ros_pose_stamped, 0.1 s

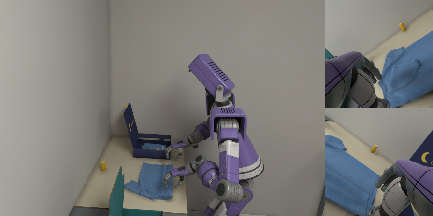R 316 -161 83, 28 1 -96, 96 5 28, 44, tips 15 18 124, 21 76 125, 4 76 125, -12 77 122. L 300 150 84, 28 1 -96, -96 -5 -28, 44, tips 15 -17 125, 21 -77 126, 4 -76 126, -13 -77 122. Base. Camera 263 1524 1008, 8 -94 -32, -99 -9 4
right_pose: {position: {x: 0.3163, y: -0.1606, z: 0.0825}, orientation: {x: 0.683, y: 0.717, z: 0.100, w: 0.097}}
right_gripper: {position: 0.0437}
right_thumb: {thumb_x: 0.0146, thumb_y: 0.0177, thumb_z: 0.1245}
right_index: {index_x: 0.0213, index_y: 0.0763, index_z: 0.1253}
right_middle: {middle_x: 0.0042, middle_y: 0.0765, middle_z: 0.1254}
right_ring: {ring_x: -0.0125, ring_y: 0.0769, ring_z: 0.1218}
left_pose: {position: {x: 0.3000, y: 0.1501, z: 0.0836}, orientation: {x: -0.719, y: 0.681, z: -0.097, w: 0.100}}
left_gripper: {position: 0.0444}
left_thumb: {thumb_x: 0.0146, thumb_y: -0.0171, thumb_z: 0.1245}
left_index: {index_x: 0.0212, index_y: -0.0766, index_z: 0.1258}
left_middle: {middle_x: 0.0043, middle_y: -0.0764, middle_z: 0.1258}
left_ring: {ring_x: -0.0127, ring_y: -0.0768, ring_z: 0.1217}
base: {forward: 0.0000, left: 0.0000, turn_left: 0.000}

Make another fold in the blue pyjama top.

right_pose: {position: {x: 0.3268, y: -0.1600, z: 0.0984}, orientation: {x: 0.684, y: 0.719, z: 0.089, w: 0.084}}
right_gripper: {position: 0.0440}
right_thumb: {thumb_x: 0.0147, thumb_y: 0.0174, thumb_z: 0.1245}
right_index: {index_x: 0.0212, index_y: 0.0764, index_z: 0.1253}
right_middle: {middle_x: 0.0043, middle_y: 0.0766, middle_z: 0.1254}
right_ring: {ring_x: -0.0125, ring_y: 0.0771, ring_z: 0.1218}
left_pose: {position: {x: 0.3096, y: 0.1497, z: 0.0964}, orientation: {x: -0.720, y: 0.682, z: -0.087, w: 0.092}}
left_gripper: {position: 0.0447}
left_thumb: {thumb_x: 0.0148, thumb_y: -0.0168, thumb_z: 0.1245}
left_index: {index_x: 0.0212, index_y: -0.0767, index_z: 0.1257}
left_middle: {middle_x: 0.0043, middle_y: -0.0765, middle_z: 0.1258}
left_ring: {ring_x: -0.0126, ring_y: -0.0772, ring_z: 0.1217}
base: {forward: -0.0001, left: 0.0002, turn_left: 0.000}
